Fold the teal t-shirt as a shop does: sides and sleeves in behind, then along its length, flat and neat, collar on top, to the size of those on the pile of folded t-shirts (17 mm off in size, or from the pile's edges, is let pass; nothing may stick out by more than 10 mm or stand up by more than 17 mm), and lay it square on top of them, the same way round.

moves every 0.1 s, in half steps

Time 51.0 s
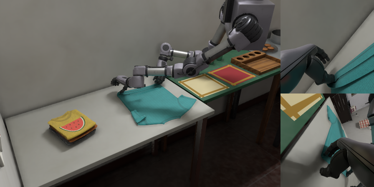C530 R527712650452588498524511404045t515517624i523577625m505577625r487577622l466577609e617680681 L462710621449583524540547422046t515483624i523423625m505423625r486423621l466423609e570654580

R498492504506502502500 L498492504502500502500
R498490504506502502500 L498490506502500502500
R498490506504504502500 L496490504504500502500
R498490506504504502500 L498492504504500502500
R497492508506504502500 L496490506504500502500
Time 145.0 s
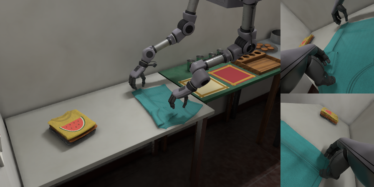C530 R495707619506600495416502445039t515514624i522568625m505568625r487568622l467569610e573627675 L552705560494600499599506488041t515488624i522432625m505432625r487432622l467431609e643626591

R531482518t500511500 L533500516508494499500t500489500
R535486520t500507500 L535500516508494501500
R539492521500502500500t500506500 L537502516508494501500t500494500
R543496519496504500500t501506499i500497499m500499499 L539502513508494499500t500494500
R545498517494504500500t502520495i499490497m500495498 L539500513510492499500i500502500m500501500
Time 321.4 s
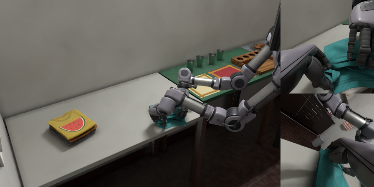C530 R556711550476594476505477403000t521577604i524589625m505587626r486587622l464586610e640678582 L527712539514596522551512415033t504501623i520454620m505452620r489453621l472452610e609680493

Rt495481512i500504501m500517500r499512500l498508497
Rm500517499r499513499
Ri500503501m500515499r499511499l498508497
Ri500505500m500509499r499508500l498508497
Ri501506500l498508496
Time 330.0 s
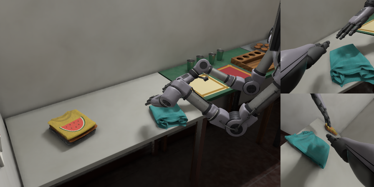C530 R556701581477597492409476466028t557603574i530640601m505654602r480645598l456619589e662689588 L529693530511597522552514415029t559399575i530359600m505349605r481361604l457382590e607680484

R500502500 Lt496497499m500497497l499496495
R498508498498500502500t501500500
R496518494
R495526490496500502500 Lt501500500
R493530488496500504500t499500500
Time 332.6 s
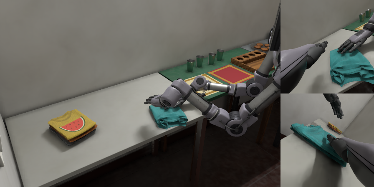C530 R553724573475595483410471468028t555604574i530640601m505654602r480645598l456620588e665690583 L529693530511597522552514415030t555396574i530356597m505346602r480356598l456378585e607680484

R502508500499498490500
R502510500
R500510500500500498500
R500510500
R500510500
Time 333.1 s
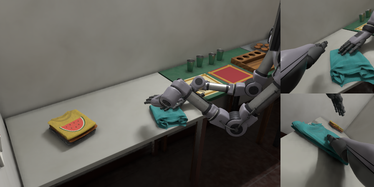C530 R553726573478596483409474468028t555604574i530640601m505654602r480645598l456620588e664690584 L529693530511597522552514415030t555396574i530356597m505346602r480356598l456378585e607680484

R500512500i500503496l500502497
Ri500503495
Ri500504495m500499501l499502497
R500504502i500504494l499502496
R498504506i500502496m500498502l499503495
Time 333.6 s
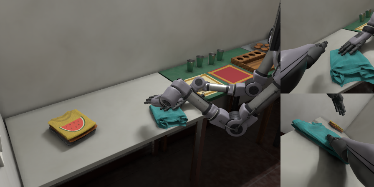C530 R553727573478596483409473468029t555604574i530643598m505655601r480645597l456621587e664690584 L529693530511597522552514415030t555396574i530356597m505346602r480356598l456378585e607680484

R499504510i500502496l499503495
R497502512i500502495r500499501l500501496
R497502514m500497503l500501497
R497502514i500502495r500498501l500500499
R497504514i500500501l500500501
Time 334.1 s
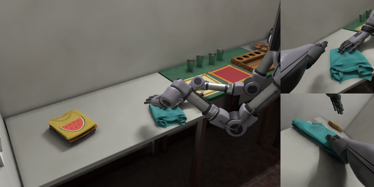C530 R552727576478596483409473468030t555604574i531645593m505654601r480644597l456623584e663690586 L529693530511597522552514415030t555396574i530356597m505346602r480356598l456378585e607680484

R497504516i500500502
R497502516i500498503m500497503
R497502516i500498502
R497502514m500497504r500499502
R497504514
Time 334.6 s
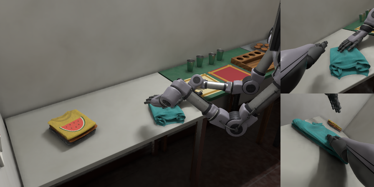C530 R551727580478596482409473468029t555604574i530643597m505654601r480644597l456622585e662689589 L529693530511597522552514415030t555396574i530356597m505346602r480356598l456378585e607680484

R497504514
R497504514
R497502512
R499502510
hold
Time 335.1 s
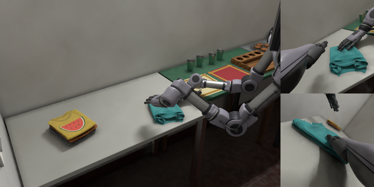C530 R550727583478596482409473468029t555604574i530643597m505654602r480644598l456622585e661689592 L528693530511597522552514415030t555396574i530356597m505346602r480356598l456378585e607680484

Rm500497504
R500504502
hold
hold
Rm500497502
hold
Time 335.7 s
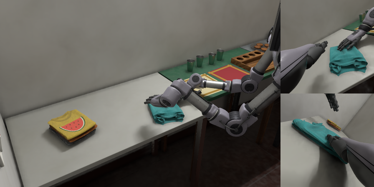C530 R550727583478596482409473468029t555604574i530643597m505654602r480644598l456622585e661689592 L529693530511597522552514415030t555396574i530356597m505346602r480356598l456378585e607680484

Rm500497503 L502504502
Rm500497503r500500501 L506510506500504502500
L513518511500506502500
L515524515498508502500
Rr500500499 L515528517498510504500
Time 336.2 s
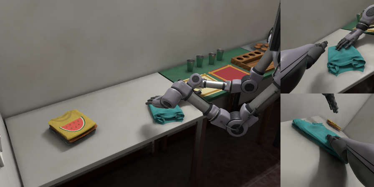C530 R550727583478596483409473468029t555604574i530643597m505653601r480645598l456622585e661689592 L530696531510597522548514414030t555396574i530356597m505346602r480356598l456378585e609681486

Rm500497504r500501498 L515532517498512504500
L513534515500512504500
Rr500501498 L511534513500512504500
L507536514498512504500
L503536512498512506500
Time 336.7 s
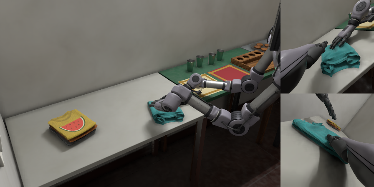C530 R550727583477596483409473468029t555604574i530643597m505653602r480644599l456622585e661689592 L533705535509598520538515409030t555396574i530356597m505346602r480356598l456378585e612682489

Rr500502496 L501536510500512506500
Rr500502495 L498534506500512504500
Rr500503494 L494534506500512502500
Rr500503493 L490530505500512502500
Rr500501497 L490528503502510502500
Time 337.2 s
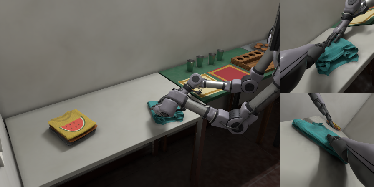C530 R550727583478596483409473468029t555604574i530643597m505653602r480646594l456622585e661689592 L532714537508598519527516405030t555396574i530356597m505346602r480356598l456378585e611681491

Rr500498503 L490526499502508502500
Rr500498504 L490522501502506502500
Rr500498504 L494518500500504500500
Rr500498504 L498516500
Rr500499502 L502514498
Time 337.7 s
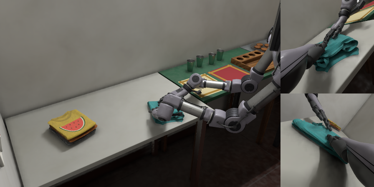C530 R550727583478596483409473468029t555604574i530643597m505653602r480645596l456622585e661689592 L530719537508598519522517404030t555396574i530356597m505346602r480356598l456378585e608679491

Rr500499502 L502514496
L502514496
Rm500497503 L502512494
L502510494
Rr500499501 L503508492500500502500
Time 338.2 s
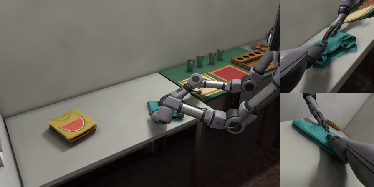C530 R550727583478596482409473468029t555604574i530643597m505653602r480645597l456622585e661689592 L531722536508598520523517404030t555396574i530356597m505346602r480356598l456378585e608680490

L503506488
Rr500499501 L503504484
L503502480502500500500
L505502480
L507504480502500502500
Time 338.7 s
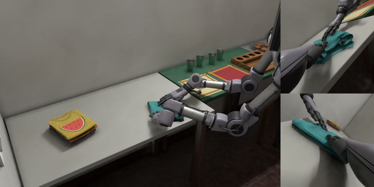C530 R550727583478596482409473468029t555604574i530643597m505653602r480645598l456622585e661689592 L531723532507598521522519404030t555396574i530356597m505346602r480356598l456378585e610681486

Rr500499501 L505506480502500502500
L505506478504500502500
L505504478506500502500
L505504478506500504500
L505506480506500504500
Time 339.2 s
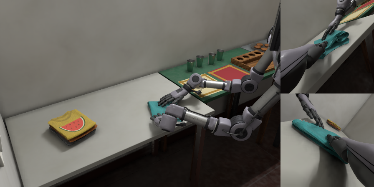C530 R550727583478596482409473468029t555604574i530643597m505653602r480645598l456622585e661689592 L532724527505597524522523405030t555396574i530356597m505346602r480356598l456378585e612682479

L503508484
L503508490506498502500
L502510494508498503500
L502510494508498505500
L502510496508500505500m500501500
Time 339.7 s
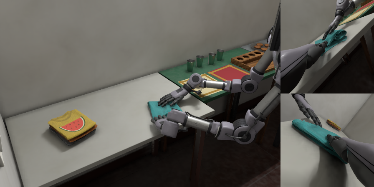C530 R550727583478596482409473468029t555604574i530643597m505653602r480645598l456622585e661689592 L533726524502595530522529407030t555396574i530356597m505346602r480355598l456378585e614683475

L502512498508500503500
L502514498508500503500
L502514498506498504500
L502512498506498504500
R502504500 L502510498
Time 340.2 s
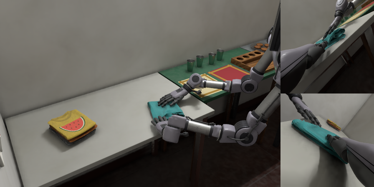C530 R550727583478596483409473468029t555604574i530643597m505653602r480645598l456622585e661689592 L533729524498593537521536409030t555396574i530356597m505346601r480355597l456378585e615683472

Rm500498503 L500506498502500502500m500501502
hold
Lm500502503
hold
Lm500503503
Rm500497503
Lr500501502
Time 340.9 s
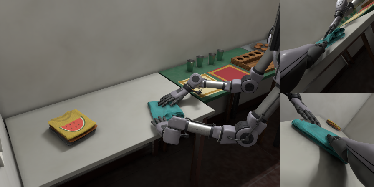C530 R550727583478596483409473468029t555604574i530643597m505654602r480645598l456622585e661689592 L533730524497593538521537410030t555396574i530356597m505346601r480355597l456378585e615683472

Lm500502503
Lr500502502
hold
hold
hold
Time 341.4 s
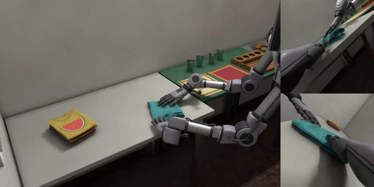C530 R550727583478596483409473468029t555604574i530643597m505653602r480645598l456622585e661689592 L533730524497593538521538410030t555396574i530356597m505346602r480356598l456378585e615683472

hold
Lm500503502
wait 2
Lr500501500
Lr500500499
Lm500502503r500499500
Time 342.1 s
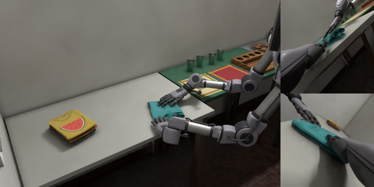C530 R550727583478596483409473468029t555604574i530643597m505653602r480645598l456622585e661689592 L533730524497593538521537410030t555396574i530356597m505347602r480356597l456378585e615683472

hold
Lr500501501
Lr500501500
Rm500497503
Lr500501500
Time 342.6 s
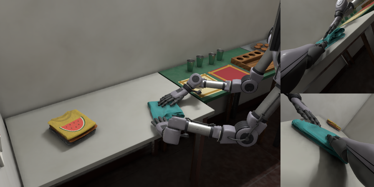C530 R550727583478596483409473468029t555604574i530643597m505653602r480645598l456622585e661689592 L533730524497593538521537410030t555396574i530356597m505347602r480355597l456378585e615683472

L502500498r500500501
L502490498498500498500r500500501
L504480498496500496500
L504472498496500496500
L504470500494500496500m500501501
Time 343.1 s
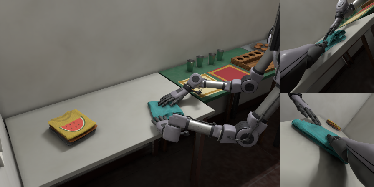C530 R550727583478596482409473468029t555604574i530643597m505653602r480645598l456622585e661689592 L533726523499593536522535409029t555396574i530356597m505348604r480355597l456378585e616684472

L504470502494502496500m500499499
L504472506494502496500m500498498
L513472509494500496500
L521474515492500497500
Rr500499500 L531476520492500497500
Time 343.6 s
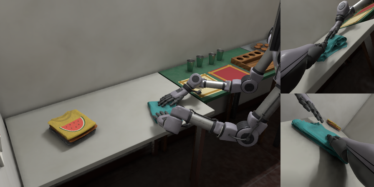C530 R550727583478596482409473468029t555604574i530643597m505653602r480645598l456622585e661689592 L536719525502595530522529407030t555396574i530356597m505347602r480355597l456378585e617684473

L534480524492502495500
L538484524494502494500
L536488524494500496500
Rr500499502 L536496524494500496500
L536500524
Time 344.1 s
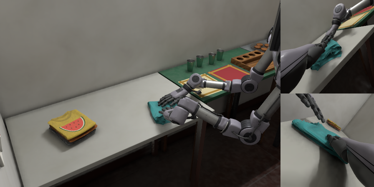C530 R550727583478596482409473468029t555604574i530643597m505653602r480644597l456622585e661689592 L545715531505597524522522405030t555396574i530356597m505347602r480355597l456378585e623688480

L533502522496502496500
L533504518
Rm500497504 L531502520496500498500
L529504516496500498500
Rr500500501 L527504516
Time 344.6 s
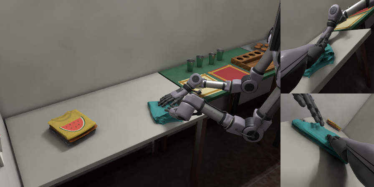C530 R550727583478596483409473468029t555604574i530643597m505654602r480644598l456622585e661689592 L553716536507598520522518404030t555396574i530356597m505347602r480355597l456378585e630690487

L521506513498500498500
L512510507
Rr500500499 L508514503
Rr500501498 L504516502
L504516500
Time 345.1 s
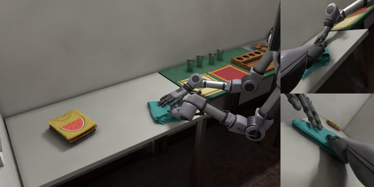C530 R550727583477596482409473468029t555604574i530643597m505653602r480644599l456622585e661689592 L557719537508598519522517404030t555396574i530356597m505347602r480355597l456378585e633691490

Rm500497503r500501498 L504516500
L504516498
Rr500502496 L504514498
Rr500502495 L504512496502500500500
L505510492502500502500
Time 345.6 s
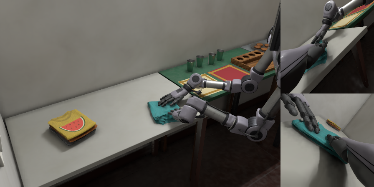C530 R550727583477596483409473468029t555604574i530643597m505653602r480645598l456622585e661689592 L558722537508598520522518404030t555396574i530356597m505347602r480355597l456378585e634691489

Rr500503494 L505510486504500504500
Rr500501497 L505508484504500504500
Rr500500501 L503508484506500502500
Rr500498504 L503508484506500502500
Rr500500502 L505508484506500504500
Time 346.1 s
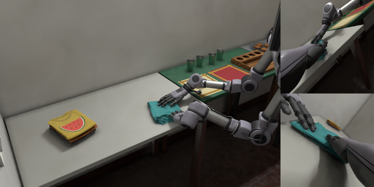C530 R550727583478596482409473468029t555604574i530643597m505654602r480646595l456622585e661689592 L559724533506597524522522405030t555396574i530356597m505347602r480355597l456378585e637692482

Rr500498503 L505508484506498504500
L505508486508498503500
L503510490508500503500
Rr500499502 L501510492506500504500
Rr500499502 L502512496506500504500
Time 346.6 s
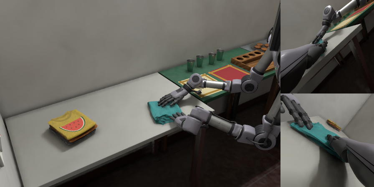C530 R550727583478596482409473468029t555604574i530643597m505653602r480645597l456622585e661689592 L559727531502595530522529407030t555396574i530356597m505346602r480355597l456378585e639692475

L502512498508498505500
L502512500508498505500
L500512498506500504500
Rr500499501 L500512500506500504500i500500499
L500510500i500500499
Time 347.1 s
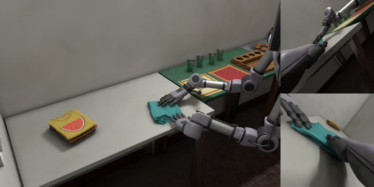C530 R550727583478596483409473468029t555604574i530643597m505653602r480645598l456622585e661689592 L559729531498593537521536409030t555396574i530356597m505346601r480355597l456378585e641692472

L502508500i500500499
L502504500500500500500i500500498
Li500499496m500502502r500501501
Rr500499500 Li500500497
Li500498495
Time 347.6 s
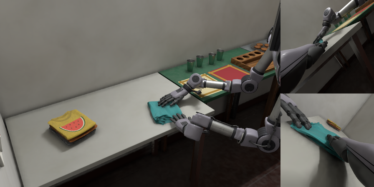C530 R550727583478596483409473468029t555604574i530643597m505653602r480645598l456622585e661689592 L559730531497593538521537410030t555396574i530357596m505346601r480355597l456378585e641692472

Li500499496m500502502r500502501
Li500498497
Li500500502m500503503
Li500501504
Rr500499501 Li500500502r500501502
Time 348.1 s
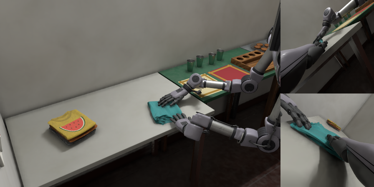C530 R550727583478596483409473468029t555604574i530643597m505653602r480644597l456622585e661689592 L559730531497593538521537410030t555396574i531355594m505346601r480356597l456378585e641692472

Li500502503r500502503
Lr500501502
Lm500502503r500501502
hold
hold
Rr500500502
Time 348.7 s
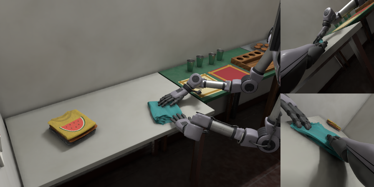C530 R550727583478596482409473468029t555604574i530643597m505653602r480644597l456622585e661689592 L559730531497593538521538410030t555396574i530357597m505346601r480355598l456378585e641692472

Lm500503503
hold
Lm500503503r500501501
Rr501500500
hold
Rr500500499
Rr500499500
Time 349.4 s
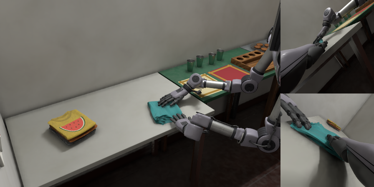C530 R550727583478596483409473468029t555604574i530643597m505653602r480645598l456622585e661689592 L559730531497592538521538410030t555396574i530357597m505347602r480355598l456378585e641692472

Lr500501500
hold
hold
hold
L502492498498500498500
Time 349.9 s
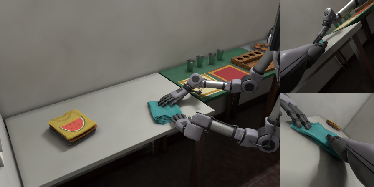C530 R550727583478596483409473468029t555604574i530643597m505653602r480645597l456622585e661689592 L559730531497593538521538410030t555396574i530357597m505347602r480356597l456378585e641692472

Rm500497503 L502480496496500496500
Rr500500501 L500472496494500496500m500502503
L498470496494500496500r500500501
Rr500499502 L496472498494502496500m500499499r500499500
L492474497494504496500m500498498
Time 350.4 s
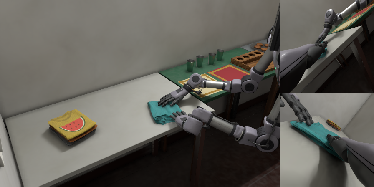C530 R550727583478596482409473468029t555604574i530643597m505653602r480645598l456622585e661689592 L559723530500594533521532408029t555396574i530357597m505348604r480355598l456378585e639692472

L484476499494504496500m500498497
L474476500494506496500
L464478500494506496500
L458480499492506497500
L456484497492506497500
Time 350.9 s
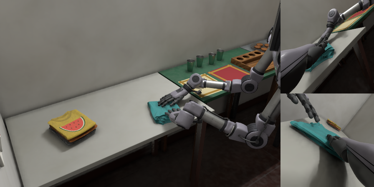C530 R550727583478596483409473468029t555604574i530643597m505653602r480645598l456622585e661689592 L551717529505596527517526405029t555396574i530357597m505347602r480355598l456378585e629689475

L456488499492506497500
Rr500499500 L460494499494506498500
L462498500494508498500
L464500500496508498500
L466500500496508498500
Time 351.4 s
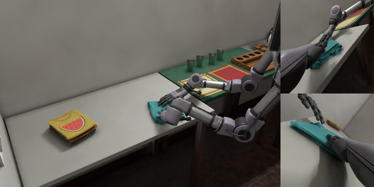C530 R550727583478596483409473468029t555604574i530643597m505653602r480644597l456622585e661689592 L540716529509597522512521403029t555396574i530357597m505347602r480355598l456378585e616684480

L468502500496508498500
Rm500497504 L472504502496508498500
L474504502496508500500
L478506501496506500500
L488508499
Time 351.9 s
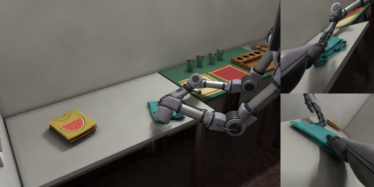C530 R550727583478596483409473468029t555604574i530643597m505653602r480644597l456622585e661689592 L534718529511598518505517402029t555396574i530357597m505347602r480355598l456378585e606679484

L496512498
L500514498
Rr500499501 L498516498
L498516496
Rm500497503 L498514496
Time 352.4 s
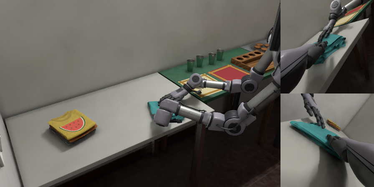C530 R550727583478596482409473468029t555604574i530643597m505653602r480644597l456622585e661689592 L533721528511598518505517402029t555396574i530357597m505347602r480355598l456378585e605678484

Rr500500501 L500512494
L498510494
L499510492502500500500
L499506492
L499504488502500500500
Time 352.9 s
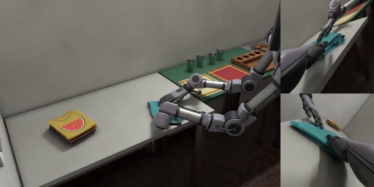C530 R550727583478596482409473468029t555604574i530643597m505653602r480645598l456622585e661689592 L533723527511598519505518402029t555396574i530357597m505347602r480355597l456378585e605678483

L499504486502500502500
L499504484502500502500
L499504484502500500500
L499504484504500500500
L499504486504500502500
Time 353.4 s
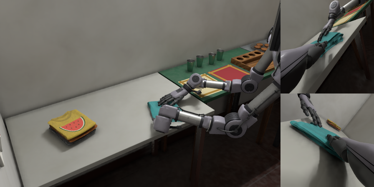C530 R550727583478596482409473468029t555604574i530643597m505653602r480645598l456622585e661689592 L532724523510597522505521402029t555396574i530357597m505346601r480355597l456378585e605678480

L499508484504498502500
L497506484506498502500
L497506484506500504500r500501501
L499506486506500504500
L501510492506500502500
